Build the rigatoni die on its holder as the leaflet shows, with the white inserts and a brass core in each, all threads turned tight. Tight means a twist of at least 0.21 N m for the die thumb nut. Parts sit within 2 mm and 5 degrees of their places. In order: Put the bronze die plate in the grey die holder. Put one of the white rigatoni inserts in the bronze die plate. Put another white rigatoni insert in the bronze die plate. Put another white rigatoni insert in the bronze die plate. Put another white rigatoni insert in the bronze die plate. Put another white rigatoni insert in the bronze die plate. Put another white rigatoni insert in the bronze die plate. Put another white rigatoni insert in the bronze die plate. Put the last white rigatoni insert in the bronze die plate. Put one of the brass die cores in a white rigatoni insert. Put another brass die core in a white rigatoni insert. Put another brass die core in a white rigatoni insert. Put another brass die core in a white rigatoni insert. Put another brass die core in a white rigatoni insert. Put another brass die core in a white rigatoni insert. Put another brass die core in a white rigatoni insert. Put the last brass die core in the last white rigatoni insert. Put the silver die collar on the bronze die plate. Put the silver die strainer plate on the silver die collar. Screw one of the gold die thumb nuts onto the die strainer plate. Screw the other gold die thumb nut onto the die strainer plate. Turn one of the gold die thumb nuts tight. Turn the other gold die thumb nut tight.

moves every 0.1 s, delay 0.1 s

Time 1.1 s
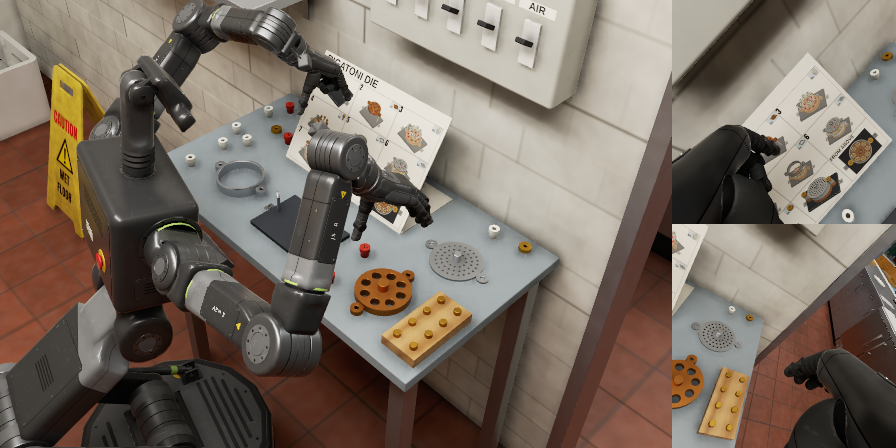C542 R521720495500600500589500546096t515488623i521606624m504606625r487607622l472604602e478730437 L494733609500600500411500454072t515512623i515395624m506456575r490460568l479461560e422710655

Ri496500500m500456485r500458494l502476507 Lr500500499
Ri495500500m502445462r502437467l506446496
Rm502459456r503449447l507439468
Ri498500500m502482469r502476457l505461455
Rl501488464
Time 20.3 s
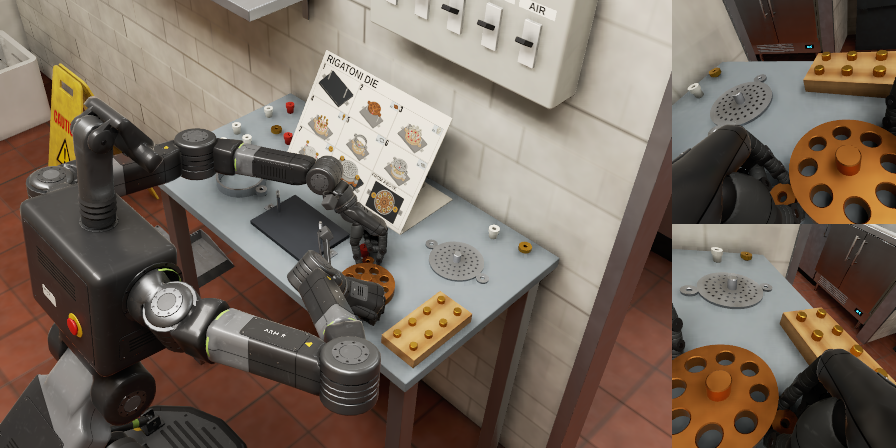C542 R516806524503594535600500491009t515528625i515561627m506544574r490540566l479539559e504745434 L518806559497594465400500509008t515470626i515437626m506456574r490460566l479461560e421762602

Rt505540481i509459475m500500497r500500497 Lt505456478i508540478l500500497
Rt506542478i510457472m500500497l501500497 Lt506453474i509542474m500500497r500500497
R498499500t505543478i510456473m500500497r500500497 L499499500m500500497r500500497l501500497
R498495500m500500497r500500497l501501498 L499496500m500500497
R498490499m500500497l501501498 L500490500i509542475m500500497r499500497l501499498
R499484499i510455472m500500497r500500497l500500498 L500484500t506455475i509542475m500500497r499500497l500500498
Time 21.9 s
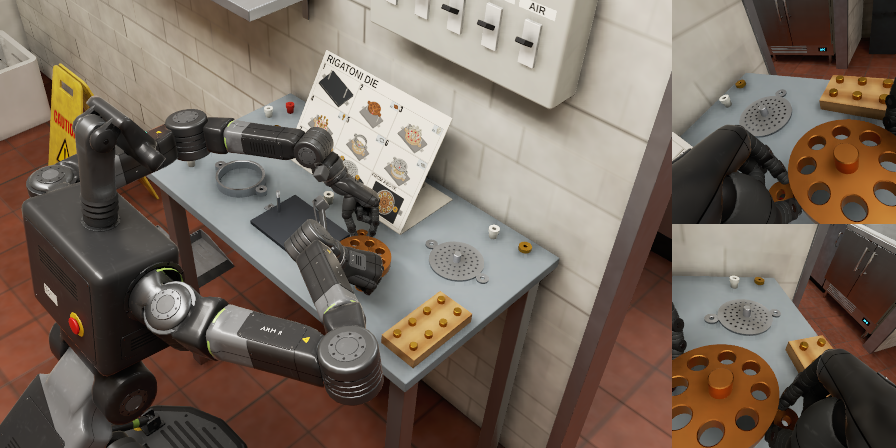C542 R513788529500594535600500499007t516531624i515561627m507545563r490542557l478542551e504739435 L513788564500594465400500500005t515466625i515436626m507455563r490458556l478459551e416753608

R491488516500491500500e503495509 L479488517499491499500e481492519
R491488518501490500500e503494509 L478487519500490499500e480490517
R490490519501488500500e503494510 L475490519500489500500e479491517
R489492521500487500500 L474492519500488500500e477493517
R490493523500486500500 L472493521500487500500e474493517
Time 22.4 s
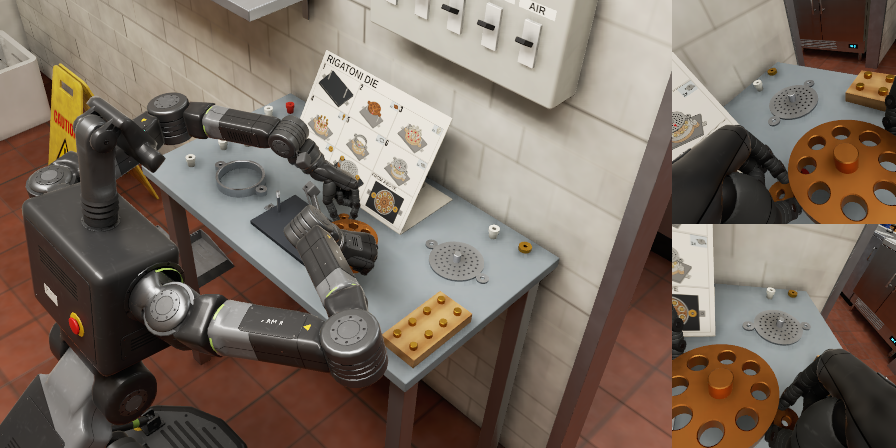C542 R509784540493594534598500519007t516531624i515561626m507545563r490542556l478542551e506735442 L502784573507593465402500480005t515466625i515436626m507455563r490458556l478459551e402748620

R489494526501485500500 L470494523500485500500e471494517
R488495529501484500500t504540480i510454471r500501500 L468495523500484500500e470494516
R487497530500483500500 L467496523500483500500e471496514
R486497532500482500500 L466496524500483500500e470496513
R485496533501483500500 L465497524500483500500e469497512
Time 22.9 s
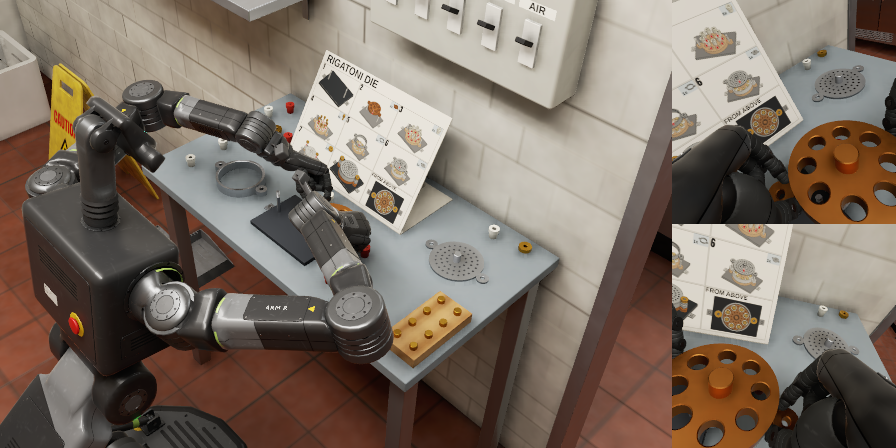C542 R503784553484594530590501544007t516531624i515561626m507545563r490543556l478542551e508732449 L488783584516593468410500456005t515466625i515436626m507455563r490458556l478459551e390746627

R483497535501483500500 L464498525500484500500e468499511
R482497536501484500500 L465497526500485500500e468498509
R481498535500487500500 L467498526500487500500t507459477r499499500e470499507
R482498530501491500500 L472498523501491500500e472501506
R485499521501495500500 L479500518500495501500e478501504
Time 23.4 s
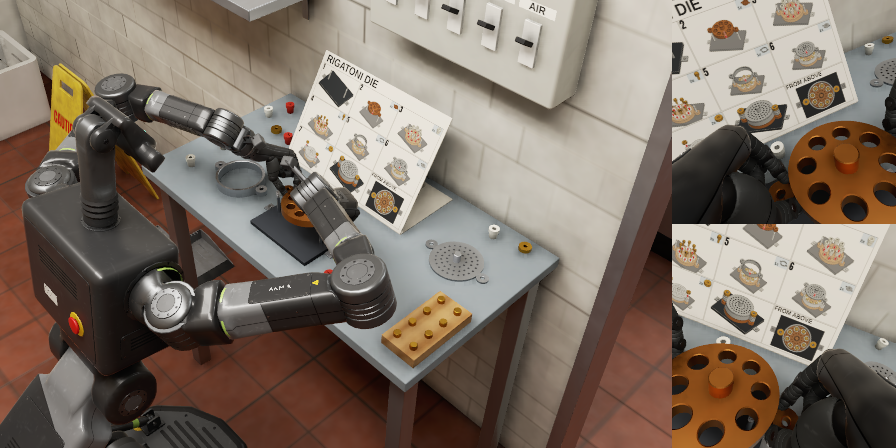C542 R495784572477594525575501566007t516531624i515561627m507545563r490543556l478542551e510730465 L472784597524593473425500434005t515466625i516436626m507455563r490457556l478459551e373745633

R490499513 L486500513
R494500506 L492500508
R497499502 L496498503501500500500
Li510545473
hold
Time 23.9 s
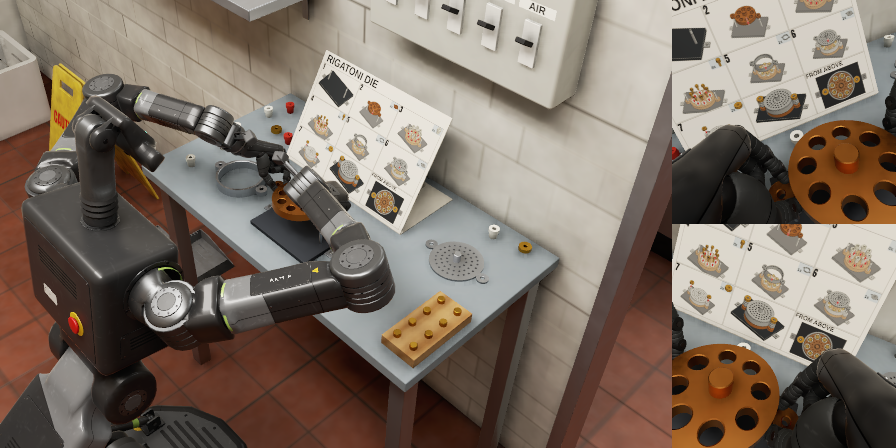C542 R491785577476594525573500568007t516531624i515561627m507545563r490543556l478542551e510730473 L467785602524593474427500432005t516466625i516436626m507455563r490457556l478459551e366746634

hold
R500496497502500499500 L498497499502500498500
R499497496503499497500 L497498498503500496500
R498499496 L497500497
R499501497501500499500 L498502499501499499500
R500503498 L499503500
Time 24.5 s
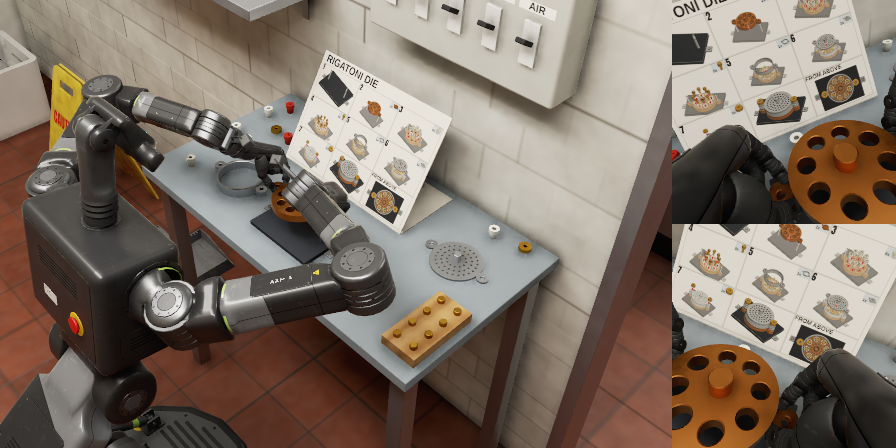C542 R490786577479594527573497568007t516531624i515561627m507545563r490543556l478542551e510731473 L466786602527593476427504432005t515466625i515436626m507455563r490457556l478459551e365748634

R500505498 L499504500
R500507498 L499506500
R500509498 L498510500
R499513498 L498514500
R499517498e502509502 L498517500
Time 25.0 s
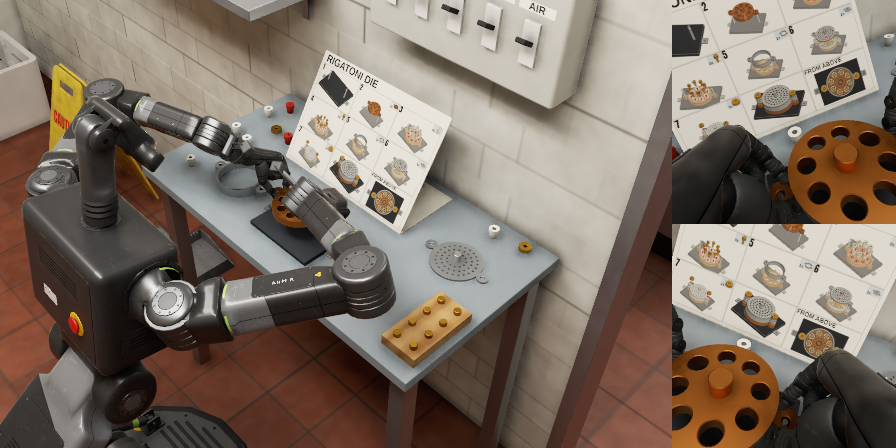C542 R490791577479594528573496568007t516531624i516561627m507545563r490543556l478542551e511735473 L466792602527593476427504432005t515466625i515436626m507455563r490457556l478459551e365751634

R500518498e502509504 L499518500e502509499
R500517498e502510503 L499517500e501508499
R500513498e501509503 L499513500e500507500
R499510498e501507502 L498510500e500506500
R499506498e501505502 L499506500e501505499
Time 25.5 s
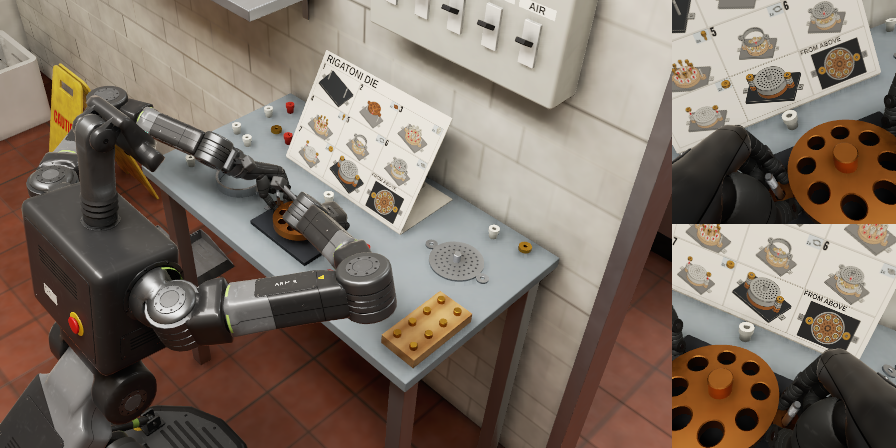C542 R490800577479594528573497568007t516531624i516561627m507545563r490543556l478542551e512739475 L466801602527593476427504432005t515466625i515436626m507455563r490457556l478459551e365755634

R500503498e500503501 L499503500e501503499
Re500501500 Le502501499
hold
hold
R500499498t501521492i505474489 L499500500t503478492i504525491
Rt500501500i500499500 Lt500499500i500501500
